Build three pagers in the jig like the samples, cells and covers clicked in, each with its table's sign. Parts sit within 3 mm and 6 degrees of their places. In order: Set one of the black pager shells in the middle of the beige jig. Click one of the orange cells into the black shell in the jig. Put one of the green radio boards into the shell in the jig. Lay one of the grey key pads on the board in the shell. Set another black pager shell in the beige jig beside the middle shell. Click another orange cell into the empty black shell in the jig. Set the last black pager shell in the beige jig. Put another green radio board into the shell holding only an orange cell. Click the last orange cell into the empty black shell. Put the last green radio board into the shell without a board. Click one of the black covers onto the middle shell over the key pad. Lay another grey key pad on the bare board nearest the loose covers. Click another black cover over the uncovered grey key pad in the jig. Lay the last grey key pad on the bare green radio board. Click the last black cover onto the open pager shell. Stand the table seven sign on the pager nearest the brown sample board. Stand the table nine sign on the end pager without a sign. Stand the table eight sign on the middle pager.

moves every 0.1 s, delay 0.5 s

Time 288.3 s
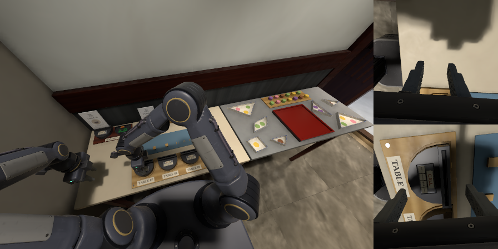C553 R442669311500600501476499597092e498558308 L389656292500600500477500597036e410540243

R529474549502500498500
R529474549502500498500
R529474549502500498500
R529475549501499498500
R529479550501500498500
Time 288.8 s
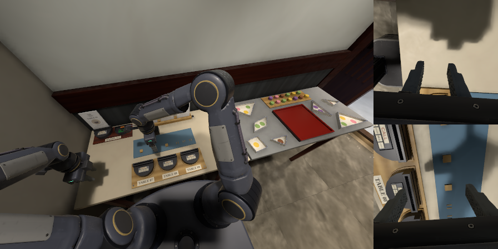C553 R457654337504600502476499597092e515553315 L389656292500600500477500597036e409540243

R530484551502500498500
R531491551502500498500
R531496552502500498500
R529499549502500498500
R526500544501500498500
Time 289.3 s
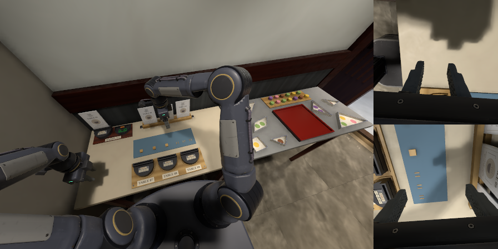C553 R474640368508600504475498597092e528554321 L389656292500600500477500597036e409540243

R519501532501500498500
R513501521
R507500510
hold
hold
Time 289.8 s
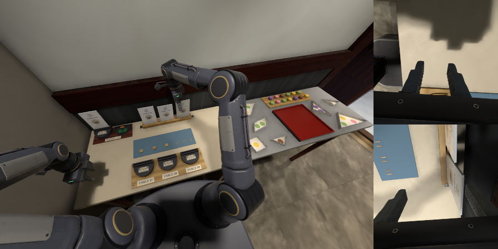C553 R488637393511599506475497597092e530561328 L389656292500600500477500597036e409540243

hold
hold
hold
R500500498
hold
R500499499
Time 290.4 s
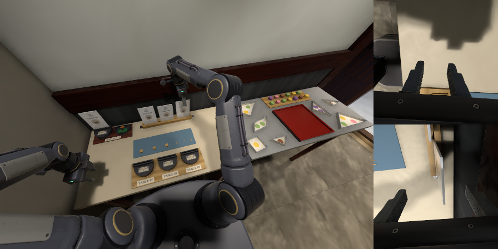C553 R493638401513599507475496597092e529567333 L389656292500600500477500597036e409540243

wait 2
R500510499500500500460
R500520499500500500460
R501523500500500500460
R501519500501500500460
R501511500501500500472
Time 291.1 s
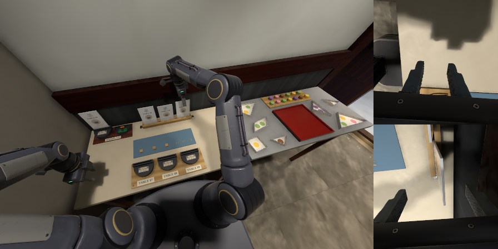C553 R493638401513599507475496597092e529567333 L389656292500600500477500597036e409540243

hold
hold
hold
hold
hold
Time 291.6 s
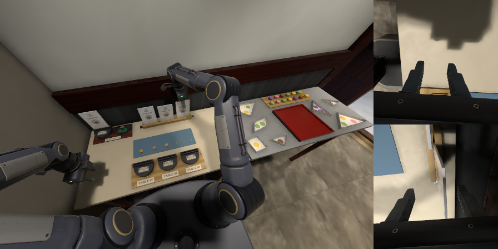C553 R492647401513599508475496597053e528569334 L389656292500600500477500597036e409540243

R501499499500500500460
R501499499500500500460
R501499499500500500469
hold
hold
hold
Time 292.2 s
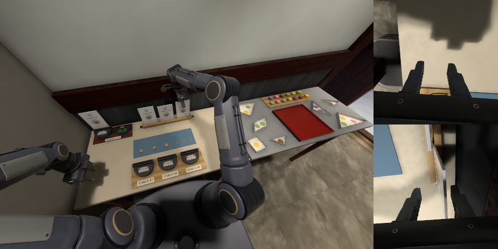C553 R493648401513599508475496597045e529569334 L389656292500600500477500597036e409540243

hold
hold
hold
hold
R501494499
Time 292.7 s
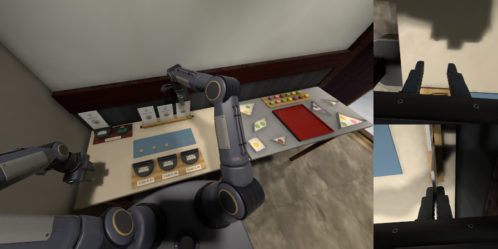C553 R493648401513599508475496597004e529569334 L389656292500600500477500597036e409540243

R501487498
R500480498
R501477495
R505481480499500500500
R507488463497501500500
R499490452497501500500
R486491447498501499500
R472493451
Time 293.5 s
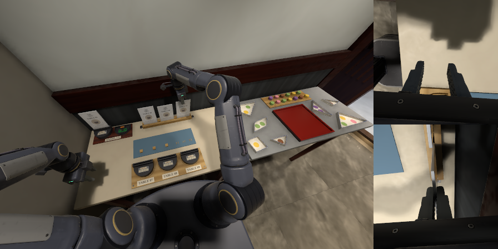C553 R493643401513599508475496597003e529568333 L389656292500600500477500597036e409540243

R461495457499500500500
R455496460
R454496461
R454496461
R453495461
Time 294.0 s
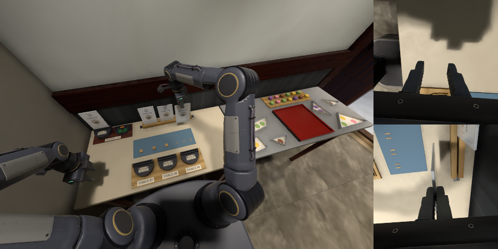C553 R491636381514599505476499597003e534555323 L389656292500600500477500597036e409540243

R454495462
R455496461
R455496461
R457496461
R464497456
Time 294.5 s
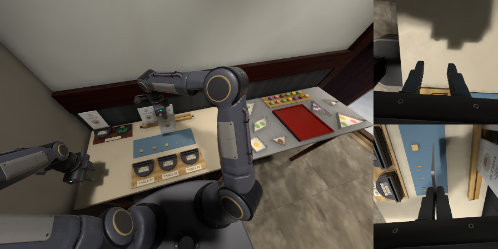C553 R467634360514599504476500597003e522552317 L389656292500600500477500597036e409540243

R474498450
R491499449
R506502455
R509507469
R506512482
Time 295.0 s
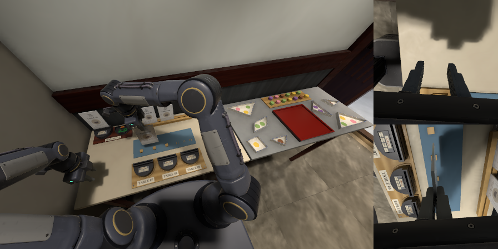C553 R442632339514599504476500597003e506555311 L389657292500600500477500597036e410540243

R503509493
hold
hold
hold
hold
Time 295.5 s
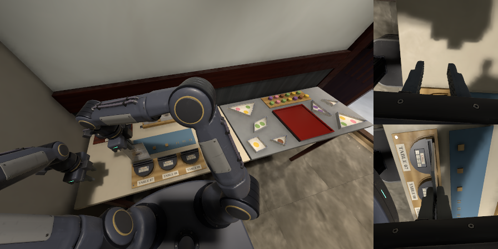C553 R437633315514599504476499597003e503551302 L389656293500600500477500597036e409540243

hold
R502499500
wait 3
R501500500
R499501499
R499501499
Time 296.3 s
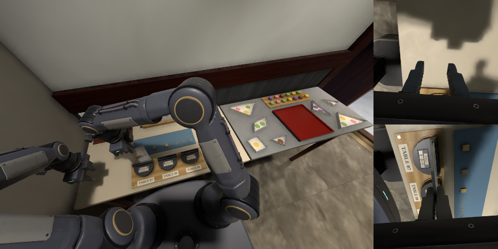C553 R438636314514599504476500597003e503551302 L389656292500600500477500597036e410540243

R500500499
R501501499
R501503499
R501504500
R502505500
R501505499
R501505499
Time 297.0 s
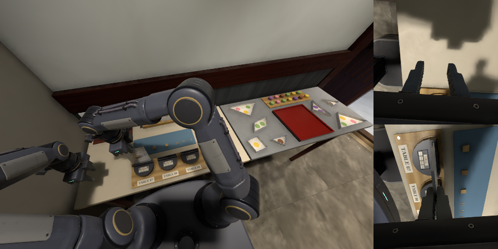C553 R437637314514599504476500597003e502552302 L389657292500600500477500597036e410540243

R501505499
R501505500
R501503500
hold
hold
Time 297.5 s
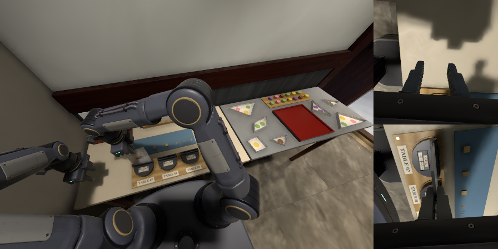C553 R437639314514599503476500597003e502552302 L389656292500600500477500597036e410540243

R502500499500500500510
R502500499500500500506
hold
hold
hold
hold
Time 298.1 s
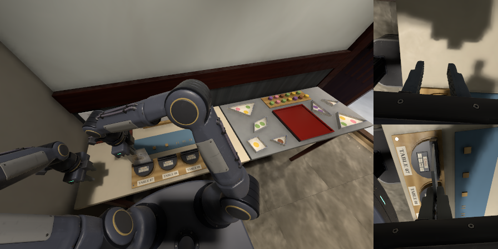C553 R437641314514599503476500597003e501553303 L389657292500600500477500597036e410540243

hold
hold
hold
R501494499
R501487499
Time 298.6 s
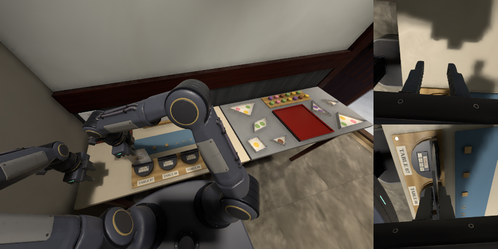C553 R437641314514599503476500597008e501553303 L389656292500600500477500597036e410540243

R501481499
R501480500
R501481500
R502485502
R507491515
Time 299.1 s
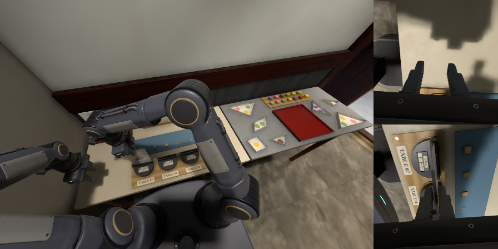C553 R437641313514599503476500597008e501553303 L389657292500600500477500597036e410540243

R512497530
R516500543501500501500
R517501548
R518501550
R519503551501499500500
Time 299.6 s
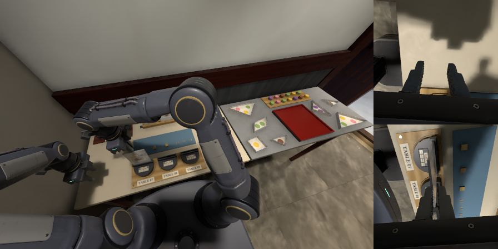C553 R437631314514599503476500597008e503551301 L389656292500600500477500597036e410540243

R519505551
R518505550501500500500
R518505551502500500500
R519505551
R519505551
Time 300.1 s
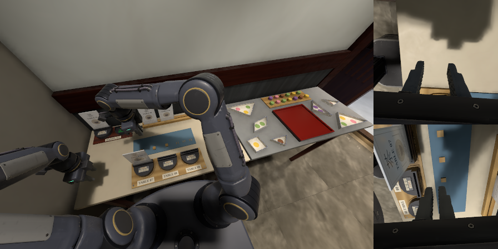C553 R445631337513599504476499597008e509553309 L389656292500600500477500597036e409540243

R518505549501500501500
R518505548
R517505546
R513505536501499500500
R510504524
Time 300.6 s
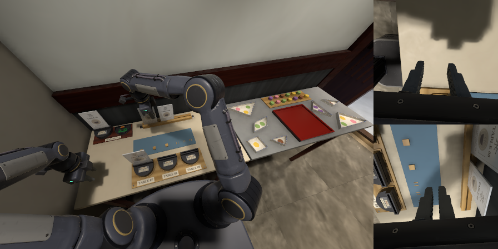C553 R455634365513599506475498597008e511560320 L389656292500600500477500597036e410540243

R506502512502500500500
hold
hold
hold
hold
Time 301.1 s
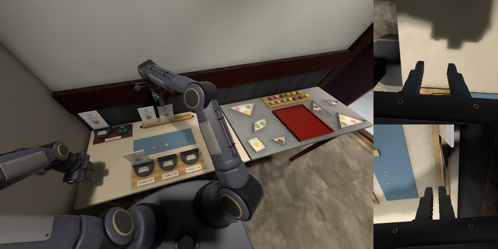C553 R463637391513599507474497597008e510574331 L389656292500600500477500597036e410540243

R501500500500500500538
R501501500
R501503499
R501503499
R501502499
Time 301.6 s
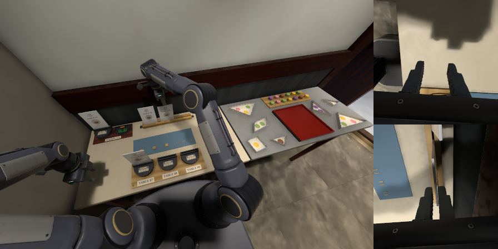C553 R464638394513599508474496597008e510574331 L389656292500600500477500597036e410540243

R501502499
R501502499
R501503500
R501508500
R501512499
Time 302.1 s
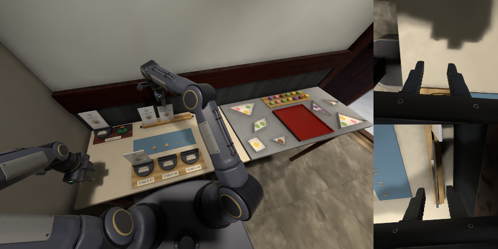C553 R464639394513599508474496597046e510574332 L389656292500600500477500597036e410540243

R501516499
R501516500
R501510500
hold
hold
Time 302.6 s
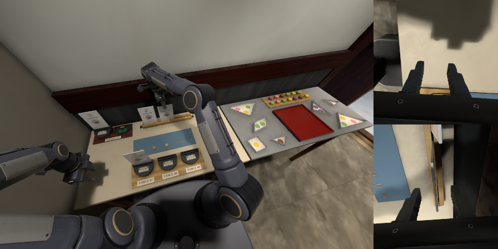C553 R464642394513599508474496597046e510575332 L389656292500600500477500597036e410540243

R502499499
hold
R501499499500500500460
R501499499500500500460
R501499499500500501460
hold
R501499499500500500463
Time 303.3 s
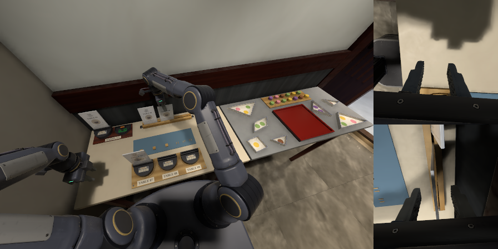C553 R464648394513599508474496597046e510577333 L389656292500600500477500597036e410540243

hold
hold
hold
hold
hold
hold
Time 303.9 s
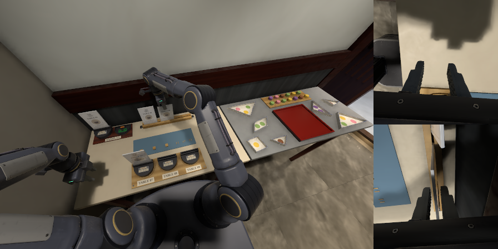C553 R464648394513599508474496597008e510577333 L389656292500600500477500597036e409540243

hold
R502494499 L505492507501500501510
R502487499 L510485517
R501480499 L515478527500500501500
R502478495 L518472535500499501500
R507482480499500500500 L521468541500499502500
R513487464498500499500 L523466542500500502500
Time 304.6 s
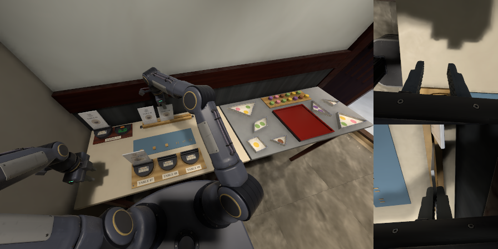C553 R464648394513599508474496597003e510577333 L389656292500600500477500597036e410540243

R520489453497500499500 L524464544500500502500
R528490449 L523467544500500502500
R536490450498500500500 L525479549501500502500
R542491454 L527493551501499502500
R544492457 L527503553500499502500
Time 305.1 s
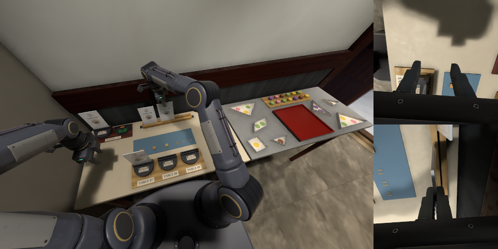C553 R466639388513599507475497597003e512571330 L398642311497600500476499597046e411540245

R544492457 L527506553500500503500
R541493453 L527506554501500503500
R535495451 L527506552501500502500
R526498450 L526506553501500502500
R517501454 L526506553501499503500
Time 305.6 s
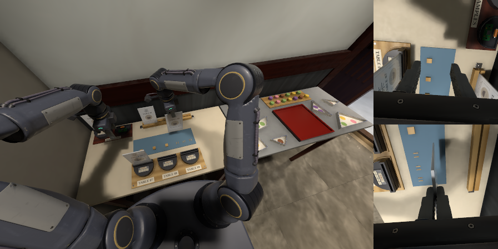C553 R483634363513599504474499597003e531550316 L411631337493600500475498597046e410543262

R509507468 L524506549
R505512481 L522506544501500502500
R501509492 L516505533
L510504521501500501500
L504502510
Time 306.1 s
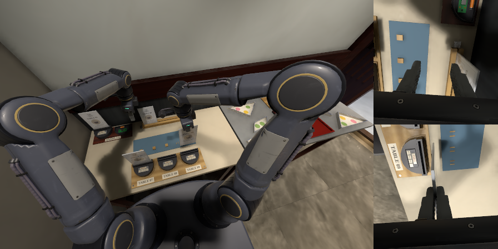C553 R502632335513599504474499597003e553538294 L427635370488599500474497597046e420557295

R500499499
hold
hold
L500499499
hold
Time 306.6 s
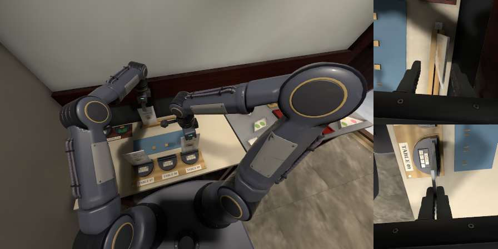C553 R503636330514599504474500597003e553538293 L435638385486599500474496597046e430570309

R499500499
L499499499
hold
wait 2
R499499499
R499500499500501500500
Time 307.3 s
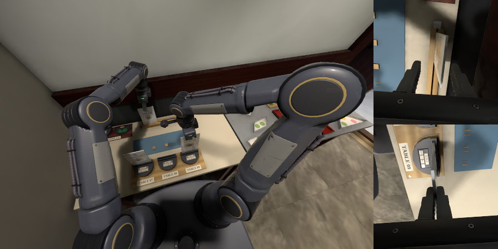C553 R503636330514599504474500597003e553538293 L435638386486599500474496597046e430570309

R499501499
hold
R500501499
R500503499
R500505499
R500505499
R500505499
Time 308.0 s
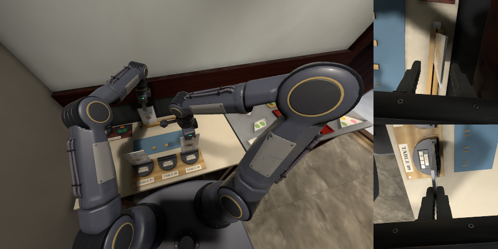C553 R502636330514599503475500597003e553538294 L435638386486599500474496597046e430570309

R500504499
R500504499
R500505499
R500504499
hold
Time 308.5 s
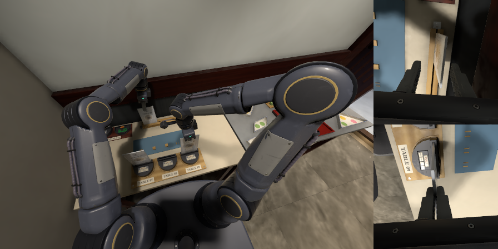C553 R502638330514599503475500597003e552539295 L435638386486599500474496597046e430570309

hold
R500500499500500500510 L500509499
R500500499500500500506 L499520499
L499523500
L500519500
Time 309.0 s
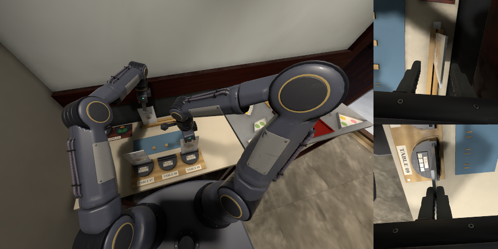C553 R502641330514599503475500597003e551539296 L435638386486599500474496597046e430570309

L500511499
hold
hold
hold
hold
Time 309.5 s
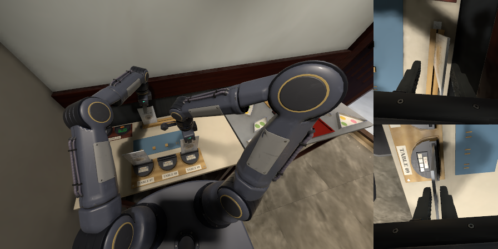C553 R502641330514599503475500597013e550539296 L435644386486599500474496597046e429572310

hold
hold
hold
L500499499500500500460
L500500499500500500460
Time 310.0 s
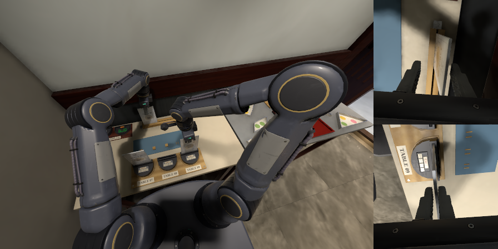C553 R502641330514599503475500597008e550539296 L435647386486599500474496597046e429572310

L500500499500500500460
L500499498500500500461
hold
L500499499
hold
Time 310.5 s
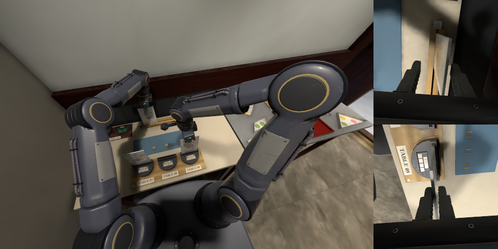C553 R502641330514599503475500597008e550539296 L435647386486599500474496597046e429573310

hold
hold
hold
hold
R500493499 L500494498
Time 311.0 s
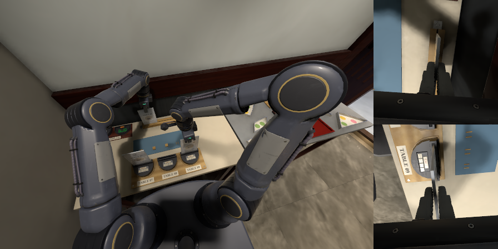C553 R502641330514599503475500597008e550539296 L435647386486599500474496597004e429572310

R500487499 L500487498
R500481498 L501480498
R500479498 L502478495
R501481499 L506482480499500500500
R503485500 L511486464498501500500
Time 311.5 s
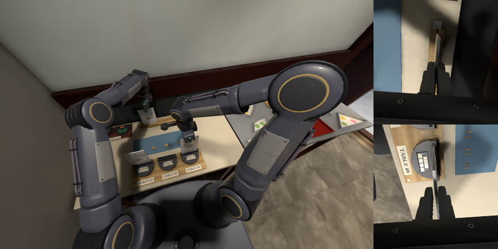C553 R502641330514599503475500597008e550539296 L435647386486599501474496597003e429572310

R515491503 L518489453497502499500
R529497507 L524490449
R540499510 L532490450
R543499510 L537491453499500500500
R537500509 L539491454
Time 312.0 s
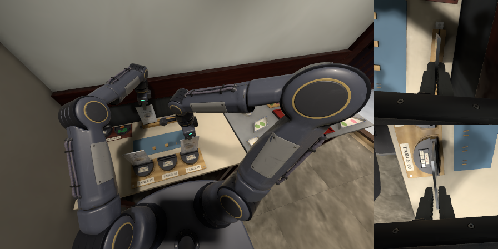C553 R502632330514599503475500597008e555538291 L437638380486599499475497597003e428563303

R525499506 L538492455
R513499503 L535494452
L530496449
L522498451
L515501455
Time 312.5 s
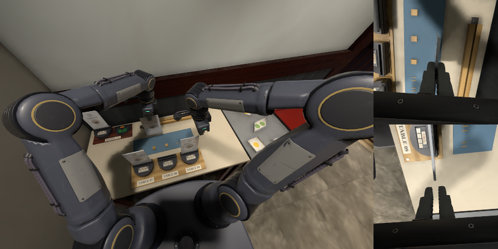C553 R520630335513599503475500597008e563538283 L452633354486599497476499597003e429549287

L509507468
L504512483
L501509494
hold
hold
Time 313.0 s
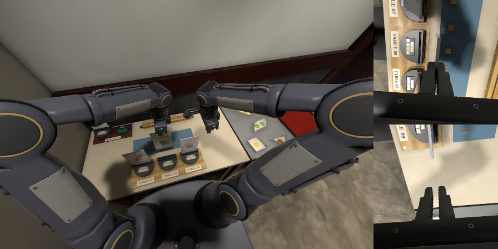C553 R525630336514599503475500597008e564538282 L468632328486599497476499597003e430541274

hold
L500499499
hold
L500500499
L500501500500501500500
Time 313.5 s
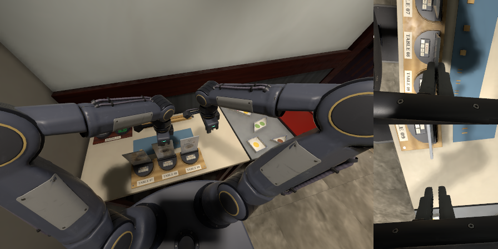C553 R525630336514599503475500597008e564538282 L470636322486599497476500597003e430541273

L500502500
L500502499
L500503499
L500504499
L500505499
L500505499
